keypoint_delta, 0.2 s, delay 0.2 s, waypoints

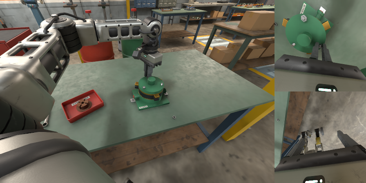R 347 203 46, 0 100 0, 83 0 -56, 110. L 52 311 454, 0 100 1, -58 0 82, 12. Base. Head 34 43. Camera 1270, 0 68 73, 100 0 0

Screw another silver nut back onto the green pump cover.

R500500500 L500500500495499508506499491 B500500500 E498500
